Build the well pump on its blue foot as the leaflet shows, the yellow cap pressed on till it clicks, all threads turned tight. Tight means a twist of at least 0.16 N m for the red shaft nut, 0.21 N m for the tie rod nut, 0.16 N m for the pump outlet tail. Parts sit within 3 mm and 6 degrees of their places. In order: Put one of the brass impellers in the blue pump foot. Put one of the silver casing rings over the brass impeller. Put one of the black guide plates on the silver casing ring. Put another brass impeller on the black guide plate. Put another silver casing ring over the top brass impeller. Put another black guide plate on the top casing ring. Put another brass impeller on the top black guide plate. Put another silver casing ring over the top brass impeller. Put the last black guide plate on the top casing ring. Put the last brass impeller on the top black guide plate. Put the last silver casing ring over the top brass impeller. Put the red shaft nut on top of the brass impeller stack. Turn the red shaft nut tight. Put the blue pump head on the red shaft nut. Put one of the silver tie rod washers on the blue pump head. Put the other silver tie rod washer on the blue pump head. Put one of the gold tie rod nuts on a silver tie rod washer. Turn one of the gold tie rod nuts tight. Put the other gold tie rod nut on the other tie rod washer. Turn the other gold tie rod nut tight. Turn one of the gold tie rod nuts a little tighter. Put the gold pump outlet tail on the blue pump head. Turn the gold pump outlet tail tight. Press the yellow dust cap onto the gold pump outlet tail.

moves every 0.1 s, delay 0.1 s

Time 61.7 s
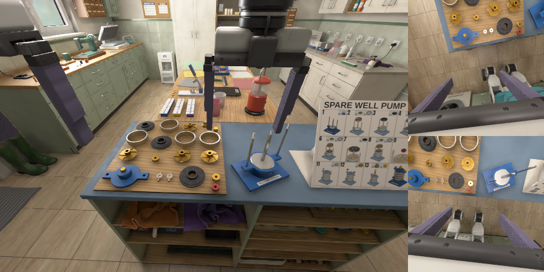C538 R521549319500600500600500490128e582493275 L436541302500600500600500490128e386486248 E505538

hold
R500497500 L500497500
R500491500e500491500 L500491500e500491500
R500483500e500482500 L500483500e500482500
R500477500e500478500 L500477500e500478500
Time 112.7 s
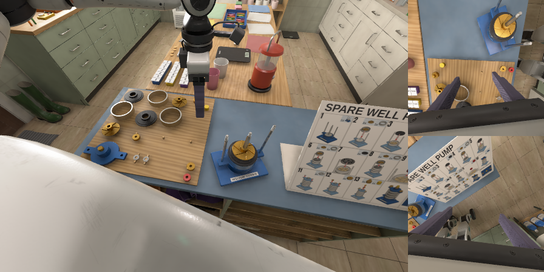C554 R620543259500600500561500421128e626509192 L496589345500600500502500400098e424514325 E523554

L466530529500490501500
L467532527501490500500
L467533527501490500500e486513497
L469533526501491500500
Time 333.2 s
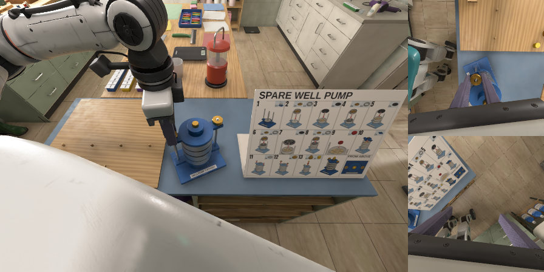C554 R620543259500600500561500421128e626509192 L480588312500600500489500599038e406534321 E523554

hold
hold
hold
L500500500500479500500
L500500500500457500500
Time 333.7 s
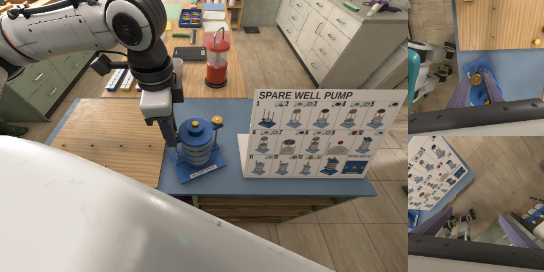C554 R620544259500600500561500421128e626509192 L480588312501600500487500599039e406534320 E523554

L500500500500449500500e500496499
L500500500500449500500
L500500500500449500500
Re499500500 L500500500500449500500e500496500
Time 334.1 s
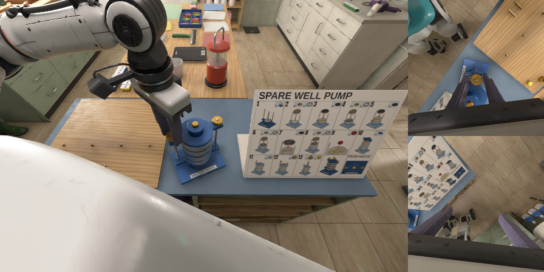C554 R620544259500600500561500421128e626509192 L480588312500600500422500563039e406534320 E523554

L500500500500449500500
L500500500500449500500
L500500500500449500500
L500500500500449500500e501497500
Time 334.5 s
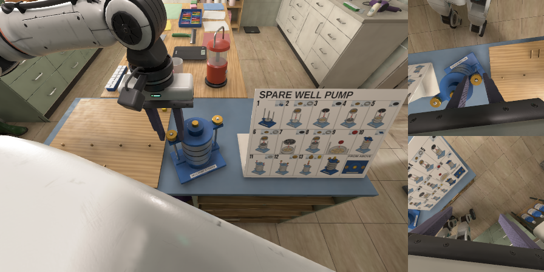C554 R620543259500600500561500421128e625509192 L480588312500600500400500490039e406532320 E523554

L500500500500449500500
L500500500500449500500
L500500500500449500500e500495500
Re501503501 L500500500499449500500
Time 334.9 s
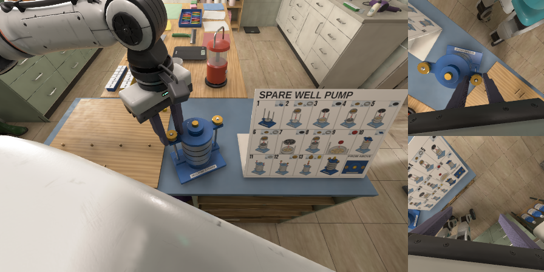C554 R620543259500600500561500421128e625509192 L480588312500600500436500423039e406531320 E523554

L500500500500449500500
L500500500500449500500e498495499
L500500500500449500500
L500500500500449500500
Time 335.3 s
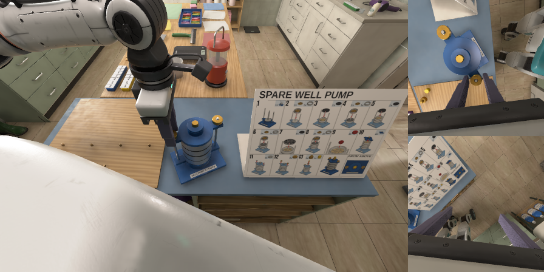C554 R620543259500600500561500421128e626509192 L480588312500600500508500400039e405529320 E523554

L501500500500449500500
L500500500500449500500
L500500500500449500500
L500500500500448499500e498494498
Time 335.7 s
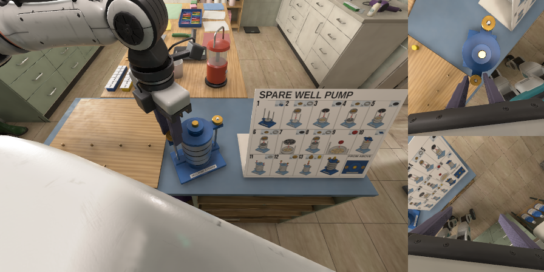C554 R620543259500600500561500421128e626509192 L480588312500600500575500434039e406528320 E523554

L500500500500448499500
L500500500500449500500
L500500500499449500500
L500500500500453500481
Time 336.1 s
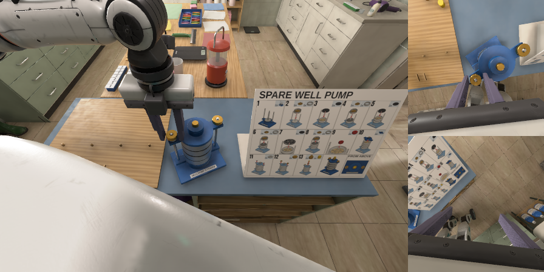C554 R620543259500600500561500421128e626509192 L480588312500600500600500506039e405527320 E523554

L500500500500471500500
L500500500500495500500
L500500500500523500500
L500500500500544500500e499500500
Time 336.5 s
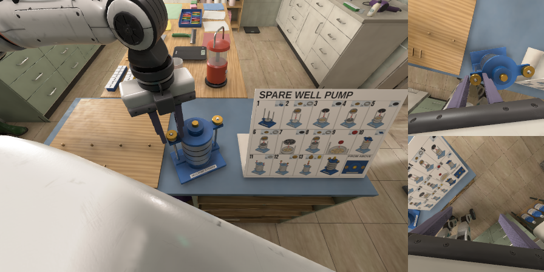C554 R620543259500600500561500421128e626509192 L480588312500600500594500534028e405527320 E523554

L501500501500553500500
L501500501500555500500
L501500501500555500500
L501500500500555500490
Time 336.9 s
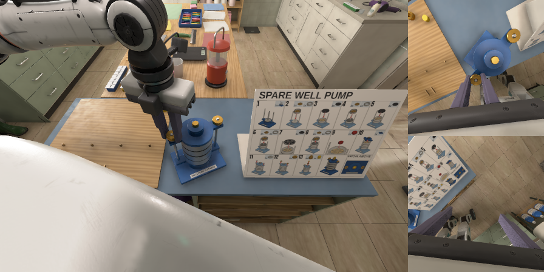C554 R620543259500600500561500421128e626510192 L480588312500600500590500457027e405528320 E523554

L501500500500555500500e499500500
L501500500500556500500
L501500500500556500500
L501500500500555500500
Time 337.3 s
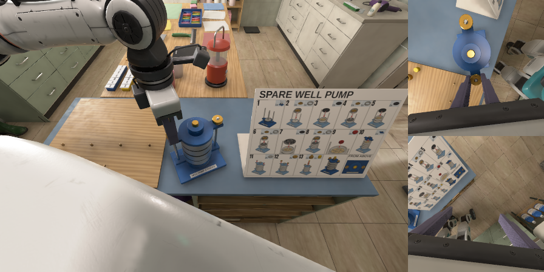C554 R620543259500600500561500421128e626509192 L480587312500600500528500404027e405528320 E523554

L501500500500555500500
L501500500500555500500e499500500
L501500500500555500500
L501500500500555500500
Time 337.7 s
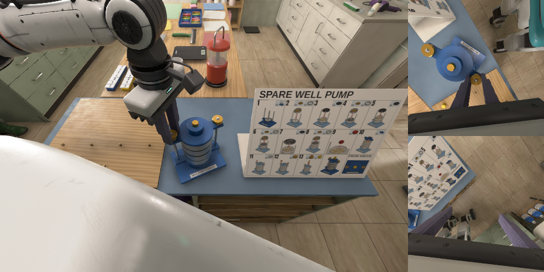C554 R620543259500600500561500421128e626509192 L480587312500600500448500415027e406529320 E523554

L501500500500555500500
L501500500500556500500
L501500500500556500500e501502501
L501500500500555500500
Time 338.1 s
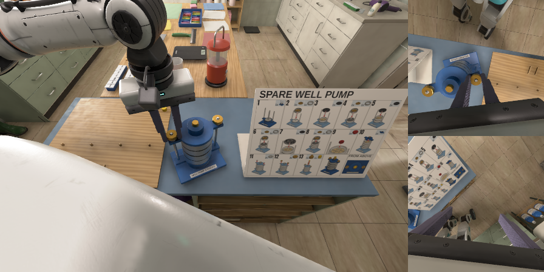C554 R620543259500600500561500421128e626509192 L480588312500600500402500482027e406532320 E523554

L501500500500555500500
L501500500500555500500
Re499500500 L501500500500555500500e500501500
L501500500500555500500
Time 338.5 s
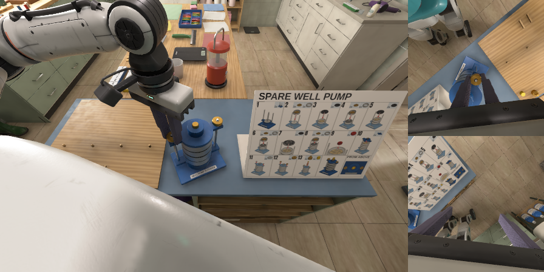C554 R620544259500600500561500421128e626510192 L480589312500600500420500561027e406534320 E523554

L501500500500555500500
L501500500500552500511
L501500500500533500500
L501500500500512500500
